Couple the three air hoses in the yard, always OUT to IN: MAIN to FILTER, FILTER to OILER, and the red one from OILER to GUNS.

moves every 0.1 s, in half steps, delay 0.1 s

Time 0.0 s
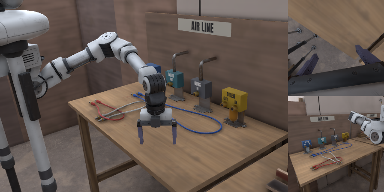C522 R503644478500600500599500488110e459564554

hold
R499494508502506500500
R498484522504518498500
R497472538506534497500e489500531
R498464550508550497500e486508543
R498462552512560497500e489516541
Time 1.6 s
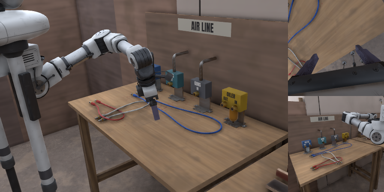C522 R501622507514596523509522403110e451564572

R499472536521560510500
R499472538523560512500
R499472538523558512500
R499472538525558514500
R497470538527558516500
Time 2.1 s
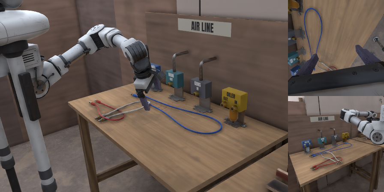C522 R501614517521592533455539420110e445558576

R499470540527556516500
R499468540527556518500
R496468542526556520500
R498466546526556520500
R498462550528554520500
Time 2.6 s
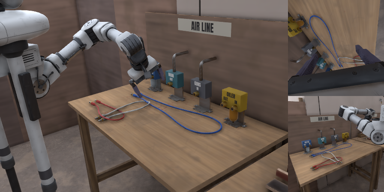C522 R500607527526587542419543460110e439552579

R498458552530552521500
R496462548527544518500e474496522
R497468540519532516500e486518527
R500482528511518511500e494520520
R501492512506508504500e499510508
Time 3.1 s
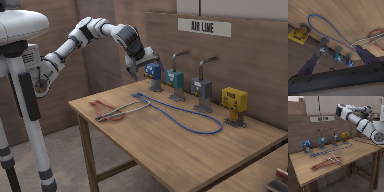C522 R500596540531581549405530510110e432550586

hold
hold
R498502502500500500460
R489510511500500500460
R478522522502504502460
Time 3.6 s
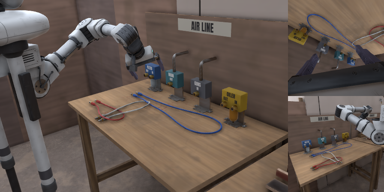C522 R499596541531581550405529513110e431552587

R456542544505510508460
R438558565509514517460
R430564572513514535460
R430564570516512553470
R437558563511510563500
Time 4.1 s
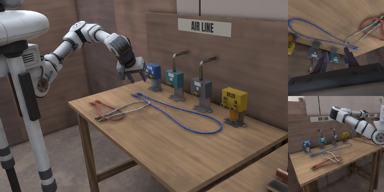C522 R485609556521582553403509524040e421555597

R441552557503508564500e497526514
R445546554493506564500e493516511
R448544550481506563500e485504511
R450542548471508558500e476514520
R450544548462508551500e466514523
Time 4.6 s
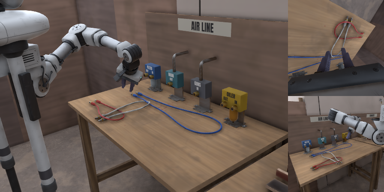C522 R471622570480584550414460532031e417559601

R450546548452508542500e455526530
R450544548445508534500e445528534
R448546550440508523500e429534538
R445550554439510511500e419532535
R441558555438510499500e405540534
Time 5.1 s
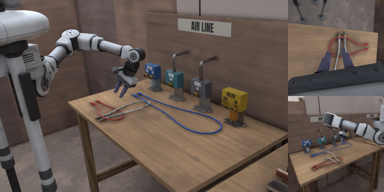C522 R456635584451587508435457563031e404566609

R439566555439510489500e393560533
R441578551450510480500
R446584542462508479500
R462570521479506486500
R480548504
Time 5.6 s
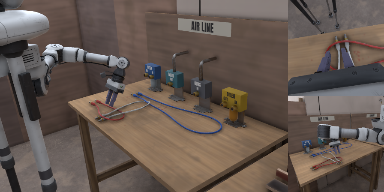C522 R440655597461588471439499579031e377583617

R492524499
hold
hold
hold
R500516498500500500495
R496534496
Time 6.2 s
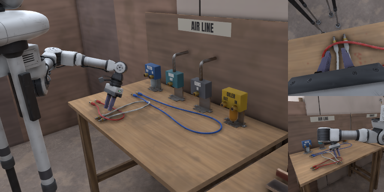C522 R439659597462588471440500580031e374587617

R493546493
R489548491
R489538491
R491522493502500500500
R491510491
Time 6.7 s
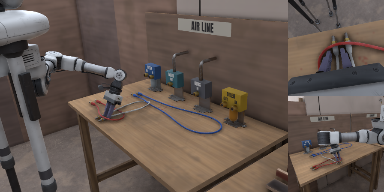C522 R437670595462588471440500580026e373593617

R487506489
hold
hold
R500500500
R500500500500500500474
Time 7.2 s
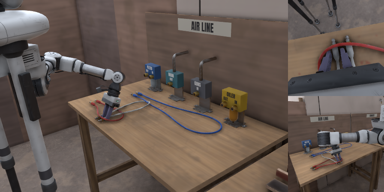C522 R435672593462588472440500580026e371593617

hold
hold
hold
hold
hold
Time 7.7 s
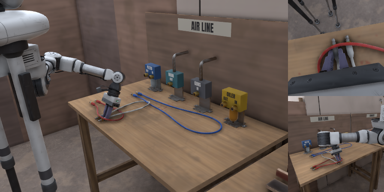C522 R435672593462588472440500580015e371593617

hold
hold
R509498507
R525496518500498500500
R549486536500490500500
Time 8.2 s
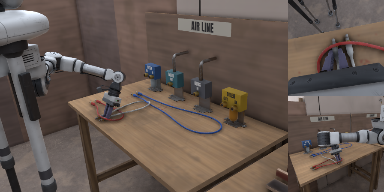C522 R436671594462588471440500580015e372593617

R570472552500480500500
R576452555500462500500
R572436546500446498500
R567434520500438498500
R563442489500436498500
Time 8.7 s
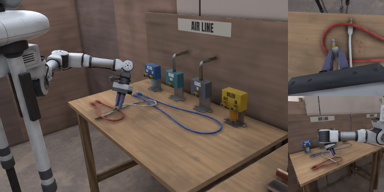C522 R452662606471588462420500561016e382591617

R559458465500436498500e496482500
R554474450500438498500e488480499
R549484444500438498500
R545488440498436498500
R543492439498436498500
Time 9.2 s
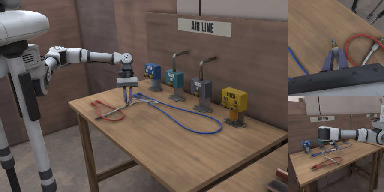C522 R469651595501588453400501500016e380586617

R541494441500436498500
R543496445500436498500
R548496454500436498500
R554494478500438498500
R554492503500438500500
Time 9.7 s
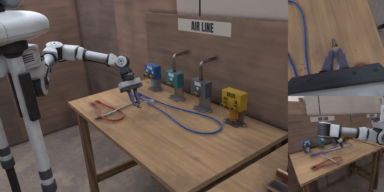C522 R481649581528588462417502444016e377580616

R545492532500436500500
R534494555500436498500e509442485
R522496570500436498500e499456488
R516496574502436500500e495476494
R514496575502436500500e496492498
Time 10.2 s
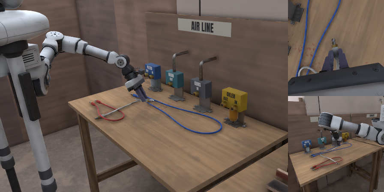C522 R491648592544588481457502410016e381567613

R514496577502436500500e502502500
R517498582502436500500e512504501
R525498582500436500500
R535498587500436500500e542506500
R543498590502438500500e552524502
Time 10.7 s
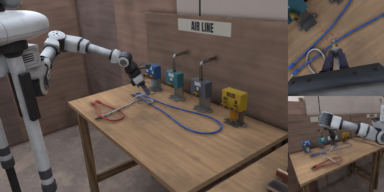C522 R497647615545588512521502402016e383566613

R555502587502444500500
R564504580502454500500
R554504555502474498500
R536504531
R517500513
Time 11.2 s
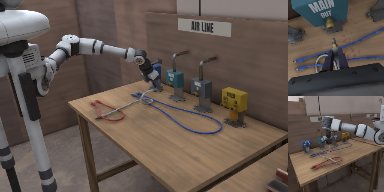C522 R510648635537588529556503417016e401573612

R506500502500500500500
hold
hold
R506498504500498502500
R513496507498498504500
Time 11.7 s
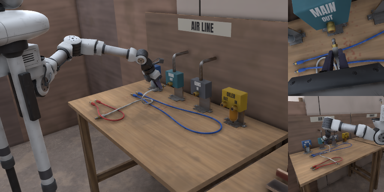C522 R512648636538588529556503418016e403574612

R517498507
R515500509500500500500
R513500509
R513498511
R517500511
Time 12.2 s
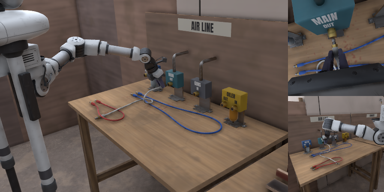C522 R516648638536589529557503418016e407575611

R519500512
R521500512
R525500516
R527500516
R529502518
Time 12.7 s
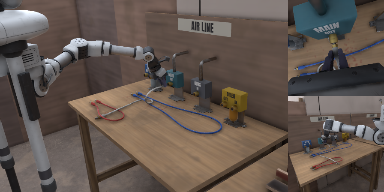C522 R519647640534590528557504418016e412578609

R527502518
hold
R513500509
R506500504
R500500500
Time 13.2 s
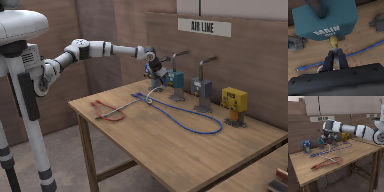C522 R520648641534590527557504418016e414579609

R496500498
R496500496
hold
hold
R498498498500500500516
R500498500
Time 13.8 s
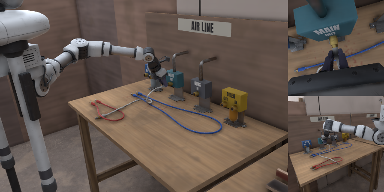C522 R520648641536589529557503418016e412578609

hold
hold
hold
R500500500
hold
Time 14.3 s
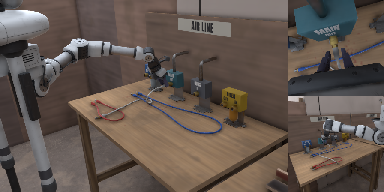C522 R520647641536589529557503418032e412578609

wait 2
R494486496
R489470483
R490450455500502500500
R498442424502504502500
R515454399502506502500
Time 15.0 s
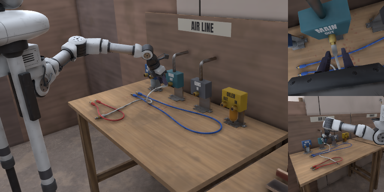C522 R518642636536589529557503418032e409573609

R530476386500506502500
R540496383498508502500
R546506381498510500500
R548510382498510500500
R550510384498512502500
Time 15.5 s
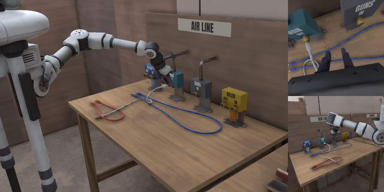C522 R525635610537589527552504415032e417566604

R550510384496512502500
R550510384496512500500
R548510384498512500500
R548512384498512500500
R548512384496512500500
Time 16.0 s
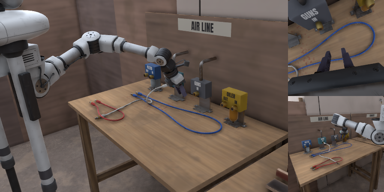C522 R540638575539590520541503409032e434568594

R550516386496512500500
R550526388498510500500
R549540396498508502500
R545562417498508500500
R537578441498506500500
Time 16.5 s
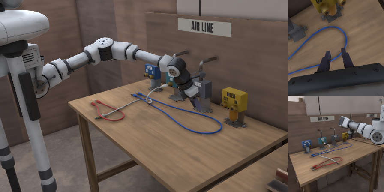C522 R553645545540591514532501405032e451575577

R523568470
R511546491
R504522500
hold
hold
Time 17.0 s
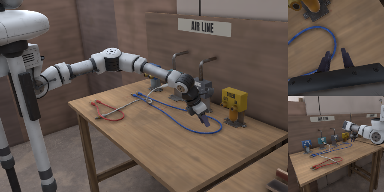C522 R559659537540591512530500405032e457585570

hold
R504508504500512500500
R509520507500524500500
R515534509500534500500
R519540510500538498500
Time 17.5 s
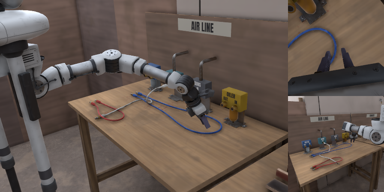C522 R560662538541591508518500402032e457587571

R519540508500524498500
R518536505500508500500
R512528501
R508518501500500500469
R504506500
